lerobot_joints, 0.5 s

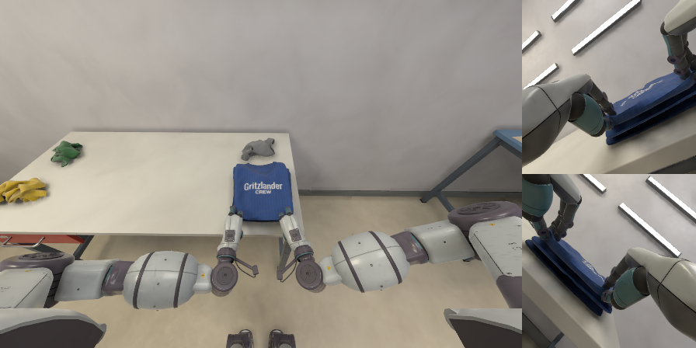R joints 62 46 -122 123 -55 -88 105, 474 -103 867, 76 1 -65, 62 27 74, 0, tips 24 46 153, 31 66 156, 5 62 154. L joints 41 46 -98 122 -59 -87 106, 474 96 870, 76 0 -64, -64 -1 -76, 1, tips 16 -46 153, 32 -64 154, 5 -69 156. Torso joints 564. Base. Head 0 48. Camera 112 0 1543, 67 0 -74, 0 -100 0
{"right_j1.pos": 62.1, "right_j2.pos": 46.1, "right_j3.pos": -122.5, "right_j4.pos": 122.7, "right_j5.pos": -55.3, "right_j6.pos": -88.0, "right_j7.pos": 104.7, "right_grip.pos": 0, "right_thumb_x.pos": 24.0, "right_thumb_y.pos": 46.5, "right_thumb_z.pos": 153.2, "right_index_x.pos": 30.9, "right_index_y.pos": 66.4, "right_index_z.pos": 155.7, "right_middle_x.pos": 5.3, "right_middle_y.pos": 61.7, "right_middle_z.pos": 154.0, "left_j1.pos": 40.6, "left_j2.pos": 46.2, "left_j3.pos": -97.7, "left_j4.pos": 121.7, "left_j5.pos": -59.2, "left_j6.pos": -87.2, "left_j7.pos": 105.7, "left_grip.pos": 1, "left_thumb_x.pos": 16.3, "left_thumb_y.pos": -45.6, "left_thumb_z.pos": 152.6, "left_index_x.pos": 31.7, "left_index_y.pos": -64.4, "left_index_z.pos": 154.5, "left_middle_x.pos": 5.1, "left_middle_y.pos": -69.5, "left_middle_z.pos": 155.5, "t1.pos": 564.5, "forward.pos": 0.0, "left.pos": 0.0, "turn_left.pos": 0.0, "pan.pos": 0.0, "tilt.pos": 48.1}

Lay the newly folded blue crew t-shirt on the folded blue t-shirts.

{"right_j1.pos": 62.2, "right_j2.pos": 46.2, "right_j3.pos": -122.5, "right_j4.pos": 122.8, "right_j5.pos": -55.2, "right_j6.pos": -87.9, "right_j7.pos": 104.5, "right_grip.pos": 26, "right_thumb_x.pos": 20.5, "right_thumb_y.pos": 32.1, "right_thumb_z.pos": 153.0, "right_index_x.pos": 29.6, "right_index_y.pos": 82.9, "right_index_z.pos": 154.6, "right_middle_x.pos": 5.9, "right_middle_y.pos": 83.1, "right_middle_z.pos": 154.7, "left_j1.pos": 40.6, "left_j2.pos": 46.3, "left_j3.pos": -97.6, "left_j4.pos": 121.8, "left_j5.pos": -59.2, "left_j6.pos": -87.2, "left_j7.pos": 105.6, "left_grip.pos": 26, "left_thumb_x.pos": 21.7, "left_thumb_y.pos": -32.0, "left_thumb_z.pos": 153.0, "left_index_x.pos": 29.6, "left_index_y.pos": -83.3, "left_index_z.pos": 154.1, "left_middle_x.pos": 6.1, "left_middle_y.pos": -83.2, "left_middle_z.pos": 154.3, "t1.pos": 564.4, "forward.pos": 0.0, "left.pos": 0.1, "turn_left.pos": 0.0, "pan.pos": 0.0, "tilt.pos": 48.1}
